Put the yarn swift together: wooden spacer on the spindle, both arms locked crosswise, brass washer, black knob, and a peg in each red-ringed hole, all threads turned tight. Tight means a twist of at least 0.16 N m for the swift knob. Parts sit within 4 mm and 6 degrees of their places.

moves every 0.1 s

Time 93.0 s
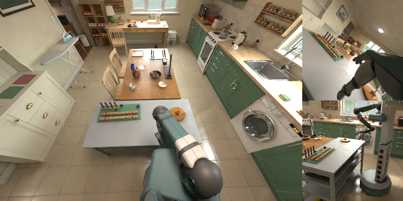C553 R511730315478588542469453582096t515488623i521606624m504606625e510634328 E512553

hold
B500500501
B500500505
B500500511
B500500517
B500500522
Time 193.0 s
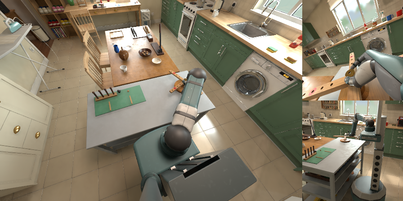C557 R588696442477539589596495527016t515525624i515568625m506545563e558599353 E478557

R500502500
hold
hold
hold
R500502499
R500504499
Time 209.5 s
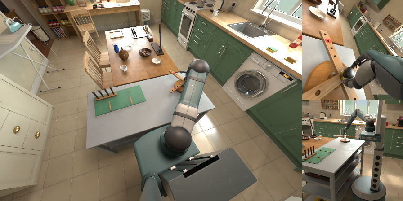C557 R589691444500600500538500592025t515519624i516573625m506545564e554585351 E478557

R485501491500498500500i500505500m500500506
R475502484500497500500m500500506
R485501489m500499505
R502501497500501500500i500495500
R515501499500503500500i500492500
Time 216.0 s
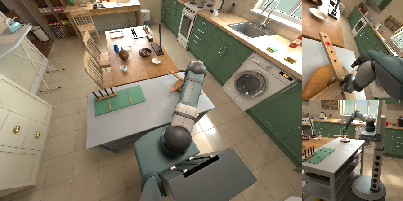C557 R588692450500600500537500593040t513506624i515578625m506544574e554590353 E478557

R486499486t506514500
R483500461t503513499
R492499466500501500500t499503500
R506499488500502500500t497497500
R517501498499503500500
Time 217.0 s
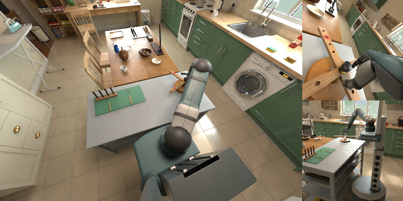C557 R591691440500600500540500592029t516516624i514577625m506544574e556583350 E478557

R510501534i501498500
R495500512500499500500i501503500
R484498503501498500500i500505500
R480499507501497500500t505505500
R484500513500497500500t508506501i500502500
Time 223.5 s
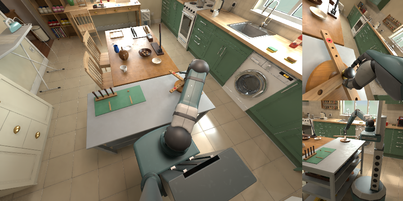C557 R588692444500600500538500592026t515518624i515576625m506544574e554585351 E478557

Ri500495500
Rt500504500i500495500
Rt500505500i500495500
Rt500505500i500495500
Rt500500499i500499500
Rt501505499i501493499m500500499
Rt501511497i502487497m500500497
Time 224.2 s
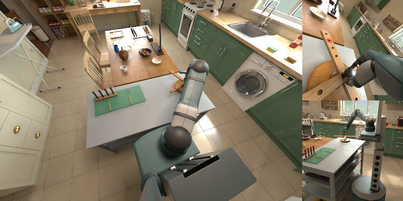C557 R588692444500600500538500592018t515524624i515571626m506544574e554585351 E478557

Rt501516496i502483495
Rm500500497
Ri502484496m500500497
Ri502484496m500500497
Rm500500497
Rm500500497
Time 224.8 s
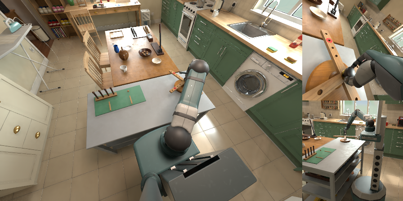C557 R588692444500600500538500592017t515525624i516570625m507544568e554585351 E478557

hold
Rm500500497
hold
hold
Rm500501498
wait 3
Rt501508498i501492498m500500501
Rt500496500i500504500m500500503
Rt498495500i502505500
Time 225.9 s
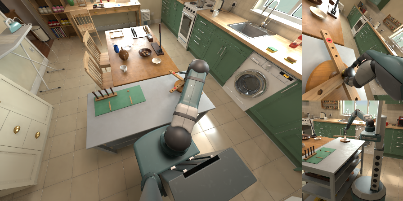C557 R588692444500600500538500592020t515523624i516572625m507545565e554585351 E478557

Rt491498500i508502500m500500503
Rt485503500i515497500
Rt483508500i517492500m500500502
Rt488509500i511491500
Rt498511500i502489499m500500502
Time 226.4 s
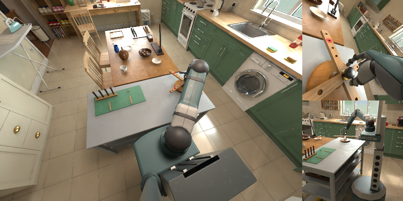C557 R588692444500600500538500592012t496528624i535566625m507545568e554585351 E478557

Rt508515499i493486497
Rt513516498i491484495
Rt514510499i492488496
Rt514509499i492488496
Rt515510499i491488496
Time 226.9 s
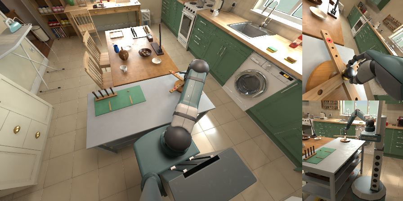C557 R588692444500600500538500592007t499531624i531563625m507545569e554585351 E478557

Rt516511497i491488495m500500501
Rt517512497i490488495
Rt518513496i491488495
Rt518514496i491487495
Rt519516495i493486495
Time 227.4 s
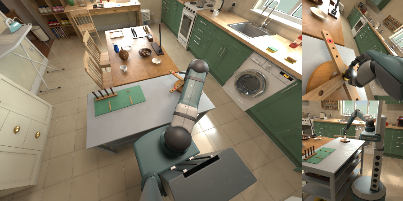C557 R587692444500600500538500593014t503527623i520567625m507545570e554585351 E478557

hold
Rt513514497i498487497
Rt512505499i497496499
Rt509497500i497505500
Rt508495500i497506500
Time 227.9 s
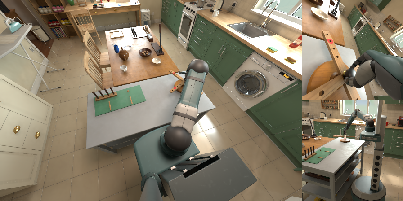C557 R587692444500600500538500593020t516523624i515572625m507545570e554585351 E478557

Rt503496500
Rt499498500i500502500
Ri501501500
Rt499500500i501500500
Rm500500501
Rt499499501i500499500m500499504
hold
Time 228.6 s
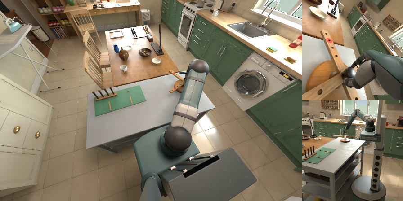C557 R588692444500600500538500592024t516520624i515575626m507544571e554585351 E478557

R500499500t499496500i500503500
R500496500i500503500
R500492500
R500488500t500499500
R500486500
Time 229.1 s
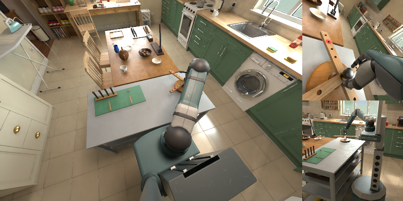C557 R588690444500600500538500592029t515516624i515577626m507544574e554583350 E478557

R500483500
R497483499t500505500i500495500
R487488498500499500500
R475495496501497500500t500505500i500494500
R462499495502497501500t500504500i500496500
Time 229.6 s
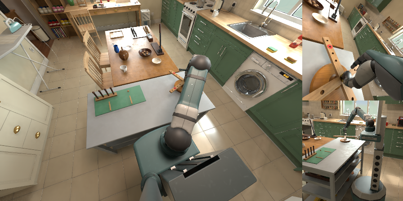C557 R583683443500600501536499593022t515520624i515572626m507544574e551577349 E478557

R453499493502497503500i500496499
R448500491503498504500t500510498i501489497m500500498
R446501490504498504500t500502499i500496499m499500500
R445502490504498504500t501506499i501494499m500500498
R445502491504498505500t500496501i500506502m500500502
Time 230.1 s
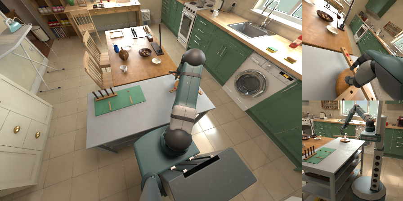C557 R560683439495600506533496594012t515527623i516564624m506543573e540569347 E478557

R445502491505499506500
R445503490505499507500i499505501
R445502490505499507500i499502500
R445503490504499507500
R445504490504499508500
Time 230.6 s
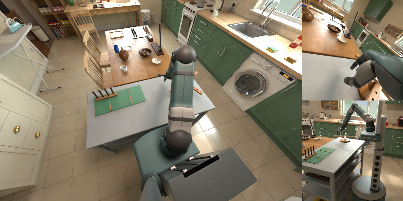C557 R528684434482597516531491594018t515524624i515570625m506544575e528565346 E478557

R445504490505499508500
R445504489505499509500
R446504489504499509500
R446504490503498510500
R445505490503498510500
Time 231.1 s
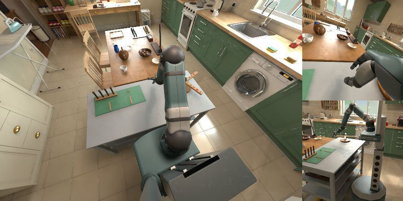C557 R500686429467592522531488594018t515524624i515570625m506544575e516565347 E478557

R445505490503498511500
R446506489503498511500
R446505489503498511500
R446506489502497511500
R446506490501497511500
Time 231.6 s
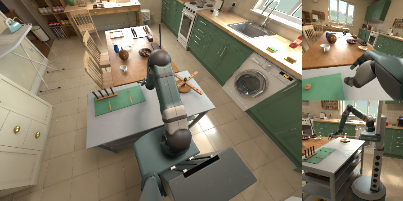C557 R472688424449582525530489595018t515524624i515570625m506544575e503570347 E478557

R446507490501497511500
R447506490501497511500
R447507490500496510500
R447507491500496509500
R448507490500496509500
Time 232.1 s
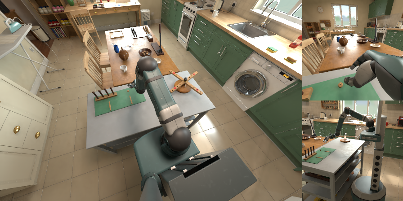C557 R446691420435573523526493596018t515524624i515570625m506544575e489578346 E478557

R451507490500496509500
R455507491499497508500
R459507493499497507500
R463507494499497505500
R467507494499497504500
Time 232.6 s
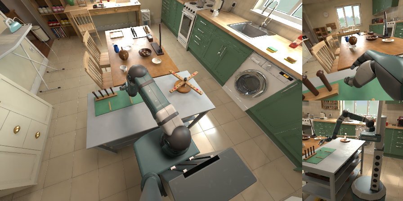C557 R420695415424563517520498598018t515524624i515570625m506544575e479587344 E478557

R470507494499497504500
R474506495500498504500
R478506497500498503500
R482505497500498502500
R487505498
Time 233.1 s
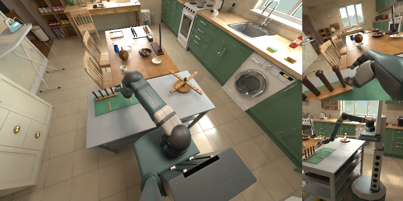C557 R407698413420558514516500599018t515524624i515570625m506544575e473594343 E478557

R491503499500499501500
R494502499
R496501499
hold
hold
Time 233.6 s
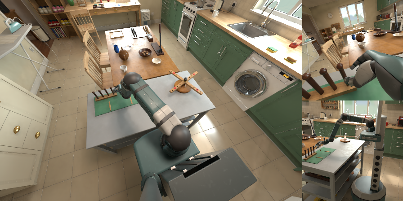C557 R404699413419558513515500599018t515524624i515570625m506544575e472596342 E478557

R500500500
R496503501500500500500
R491505502500499500500
R488507502
R487507502500499500500
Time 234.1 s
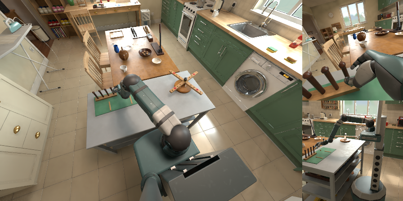C557 R400702413419558512514500599018t515524624i515570625m506544575e470599342 E478557

R489505501500499500500
R492504501500499500500t500505500i500495500
R495502501
R497501501i500495500
R499501500t500504500i500495500
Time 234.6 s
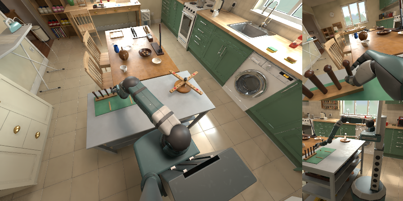C557 R396703414419557511513500599011t515528624i515565625m506544575e469603342 E478557

Rt500504500i501495500
R500500500i501495500
Rt500504500i501495500
Rt500504500i500495500
Rt500502499i500497499m500500499
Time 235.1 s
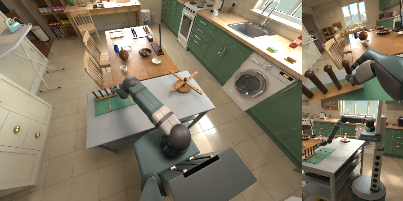C557 R396703414419557511513500599005t516532625i516560626m506544575e469603342 E478557

Rt500506498i501493497m500500497
R500499500t500507498i501493497
R500496500t500509498i501492498m500500497
R500493500i501493498m500500497
R500488500t501508498m500500497
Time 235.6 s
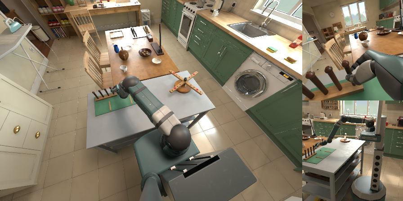C557 R396702414419558510513500599004t515533624i516559626m507544570e469602342 E478557

R500485500m500500497
R500486500
R500490500m500500497
hold
Rm500500497
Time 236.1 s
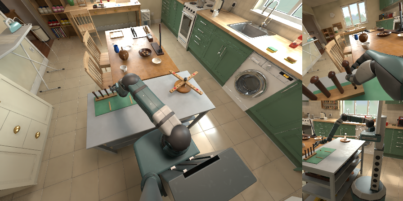C557 R396697414419558510513500599004t515533624i516559625m507544566e470597341 E478557

hold
Rm500500497
R502499500
R512497502500502500500
R525494505500504500500
R538492507500505500500
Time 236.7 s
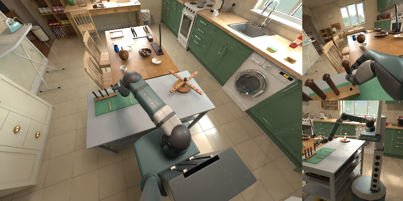C557 R403695415419557513516500599004t515533624i516559625m507544563e472594342 E478557

R548491509500507500500
R553490510500508500500
R554489511500508500500
R554490512500509500500
R555490512500509500500
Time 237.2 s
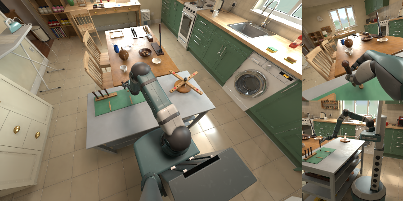C557 R428690420422557524529500596004t515533624i516559625m507544563e483584346 E478557

R556490512499509500500
R555490512499510500500
R555491513500510500500
R555491513500510500500
R555491513500510500500
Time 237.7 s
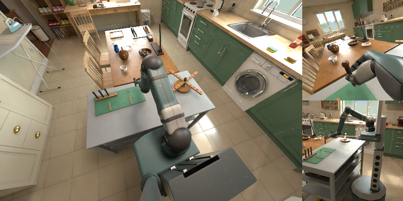C557 R460684427427557538547501588004t515533624i516559625m507544563e496576348 E478557

R556491513500510500500
R556491513500510500500
R556491513500511501500
R556491513500511501500
R555492513499510500500
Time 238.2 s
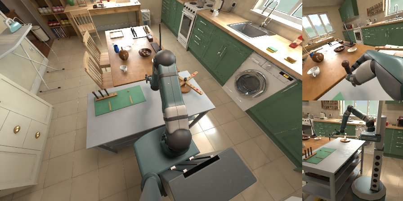C557 R486680434434556550561501579004t515533624i516559625m507544563e510572350 E478557

R555492514499510500500
R556492514500510500500
R556492513500510500500
R556493513500510500500
R556493514500510500500
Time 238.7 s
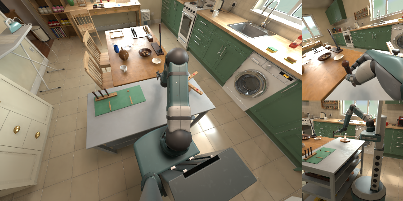C557 R517676442445557562576502565004t515533624i516559625m507544563e524569350 E478557

R556493514500510500500
R556493513500510500500
R557493513500510500500
R557494514500509500500
R556495514500509500500
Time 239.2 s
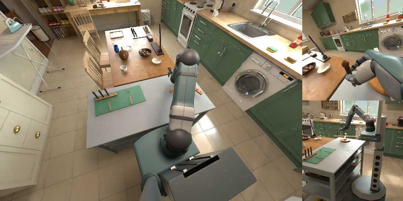C557 R544673449455557569585503553004t515533624i516559625m507544563e536570349 E478557

R556495513500509500500
R557495513500509500500
R556495514500508500500
R556497514500508500500
R556497514500507500500
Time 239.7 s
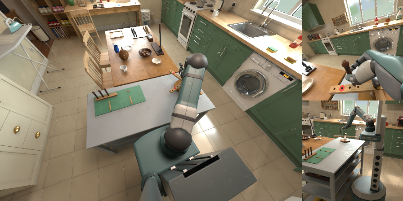C557 R575670457466557575592503539004t515533624i516559625m507544563e547575349 E478557

R556498513500507500500
R554499512501507500500
R551501512501506500500
R546502511500505499500
R542503510500505499500t502508498m500501500
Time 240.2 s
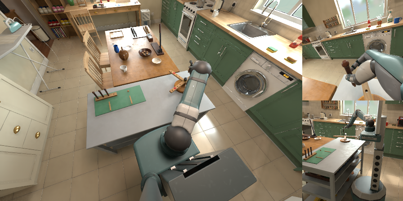C557 R601671464475557579596503529004t515533624i516559625m507544563e557586350 E478557

R537504508500504500500
R532506507500504500500
R528508506500503500500
R524509506500503500500
R518510504
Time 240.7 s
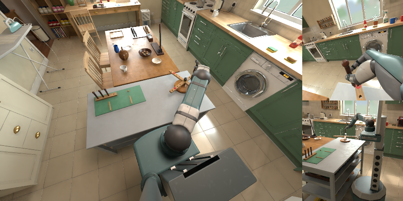C557 R616674468479557580597503523004t516533624i516559625m507545563e563600351 E478557

R513510502
R508509501
R504507501
R501504500501500500500
hold
